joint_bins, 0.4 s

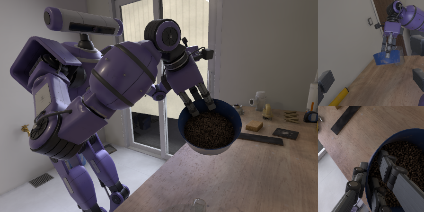R joints 69 47 -10 101 -101 97 28, 625 -97 276, 26 54 -80, 42 -81 -41, 14. L joints 37 52 28 115 -67 68 -38, 527 212 425, 44 -89 -7, -89 -43 -14, 128. Torso joints 485. Camera 740 -631 424, -43 87 -26, 90 43 -5

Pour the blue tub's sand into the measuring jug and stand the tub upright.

111 144 158 113 134 121 127 1 128 128 128 128 128 128 128 255 128
